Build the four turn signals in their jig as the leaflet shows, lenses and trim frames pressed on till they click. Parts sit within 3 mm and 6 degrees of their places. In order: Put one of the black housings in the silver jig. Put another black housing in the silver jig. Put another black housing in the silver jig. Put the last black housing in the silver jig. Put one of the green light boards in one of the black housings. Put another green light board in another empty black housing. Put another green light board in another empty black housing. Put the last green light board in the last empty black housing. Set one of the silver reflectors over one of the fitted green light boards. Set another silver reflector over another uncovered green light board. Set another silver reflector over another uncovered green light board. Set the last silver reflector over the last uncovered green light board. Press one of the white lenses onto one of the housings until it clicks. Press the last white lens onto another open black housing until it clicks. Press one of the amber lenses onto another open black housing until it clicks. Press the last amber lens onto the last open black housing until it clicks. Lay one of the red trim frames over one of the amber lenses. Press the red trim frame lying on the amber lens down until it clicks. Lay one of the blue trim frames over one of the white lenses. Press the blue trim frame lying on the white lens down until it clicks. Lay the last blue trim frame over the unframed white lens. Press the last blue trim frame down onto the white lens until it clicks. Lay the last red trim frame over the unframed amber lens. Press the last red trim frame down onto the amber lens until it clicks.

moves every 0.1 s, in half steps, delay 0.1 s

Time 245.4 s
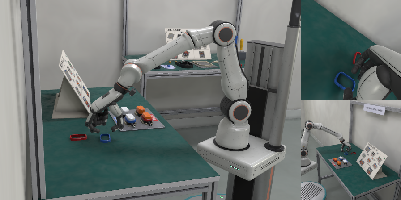C518 R462659610508600502402508483029t524531654i523601657m509562605r486557594l469556584e581550639

hold
hold
hold
hold
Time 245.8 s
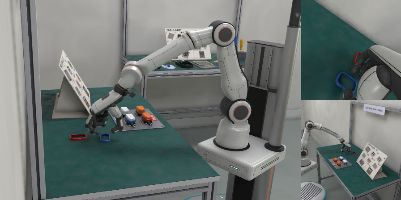C518 R462659610507600501402507483029t524531654i523601657m509562605r486557594l469556584e581550639

hold
R503498502
hold
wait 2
R501508503501504498500
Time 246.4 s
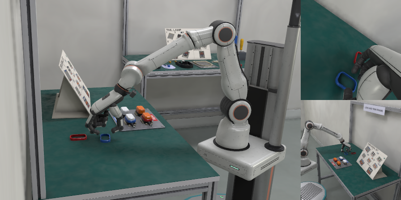C518 R462659610507600501402507483029t524531654i523601657m509562605r486557594l469556584e581550639

R500518504499506497500
R499528502
R500528500
R503518499
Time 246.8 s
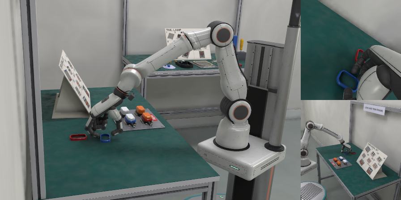C518 R462664611509600501401509485029t524531654i523601657m509562605r486557594l469556584e579550639

R502504501
Ri500501500
hold
Rt500505500i500498500
Rt500508500i500496500
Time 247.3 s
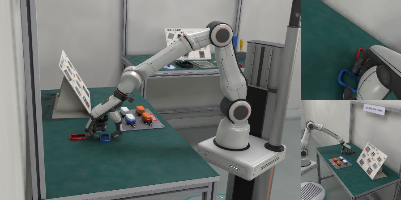C518 R462665611508600501401508485028t524532654i524600656m509562605r486557594l469556584e578551638

hold
Ri500496500
Rt500499500i500499500
Rt500501499i500497499m500500498r500500498l501500498
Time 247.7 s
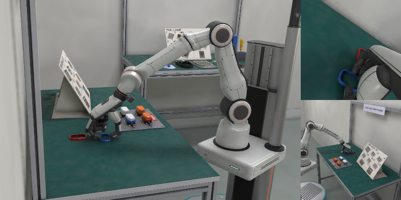C518 R462665611508600501401508485021t524538655i524598656m509562605r486557594l469556584e578551638

Rt501504498i501495498m500499495r500500496l501501496
Rr500500496
R502496501t501505499i501495499m500500495r500500496l501501496
R502480501m500500496r500500496l501501497
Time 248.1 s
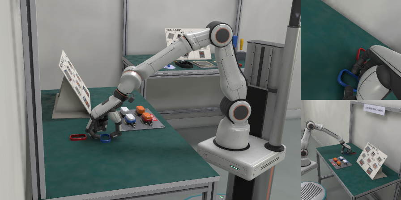C518 R462665611508600501401508485020t524537654i524597655m509561600r486557590l470557580e578551638

R502460505m500500496r500501496l501501497
R504442521501496503500t500506498m500500496r500501496l500501497
R510436540500494500500i500495499m500500496r500501496l500501497
R514442565498494499500t501506498m500500496r499501496l500501497
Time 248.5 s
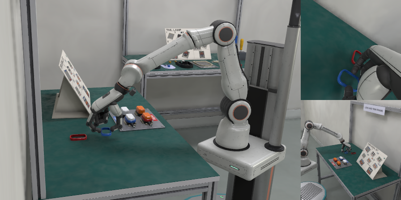C518 R463656614507600501402508484021t524537655i524596656m509562594r486558584l470558576e582549640

R519458586498494499500m500501496r499501497l500501497
R523476595500494500500
R522488597501494498500m500502498r500502498
R521496599499494497500
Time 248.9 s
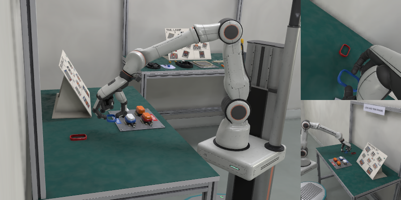C518 R467649632507600501402507479021t524537655i524596656m509563590r486559581l469559573e590547644

R522500599501494498500
R524500600501494498500
R523500598501494498500
R521500599501494498500
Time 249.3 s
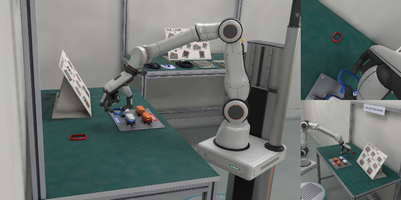C518 R471648654508600501404508474022t524537655i524596656m509564589r486560580l469559573e592547647

R522500597501492498500
R521502594501494498500
R519506584501494498500
R515514563
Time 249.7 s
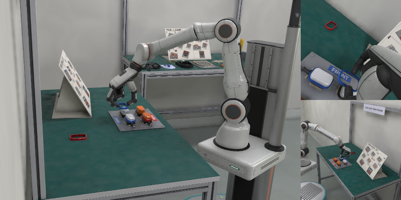C518 R475649675508600501405508470022t524537655i524596656m509564589r486560580l469559573e590548651

R509522537
R506516515
R503506504
hold
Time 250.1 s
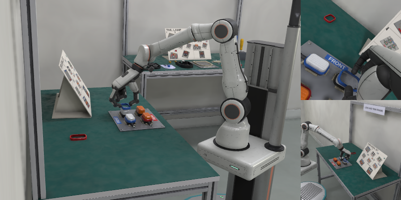C518 R477652683508600501405508468022t524537655i524596656m509564589r486560580l469559573e587549654

hold
hold
hold
R502498497
hold
